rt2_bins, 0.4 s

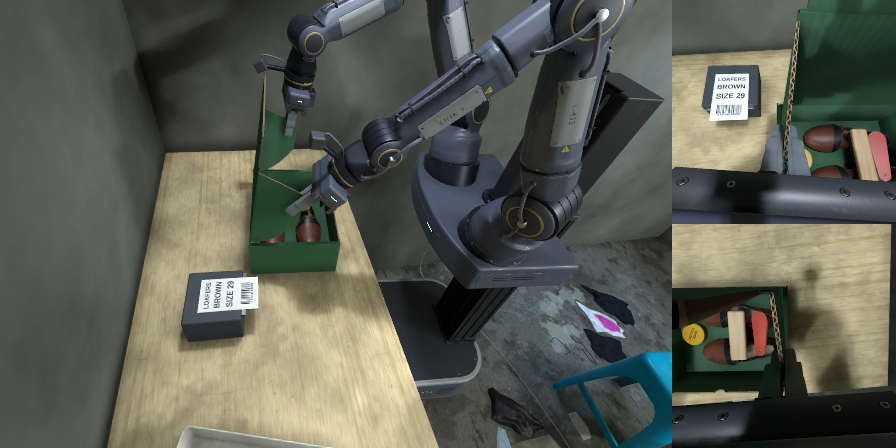R 545 -135 1064, 16 0 -99, 9 -100 1, 2. L 539 133 1045, 68 -5 -73, -8 -100 -1, 2. Base. Camera 565 637 1515, -16 -69 -71, -99 12 11

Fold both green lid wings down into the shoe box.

0 114 134 115 135 97 102 255 116 120 115 122 98 153 254 128 128 128
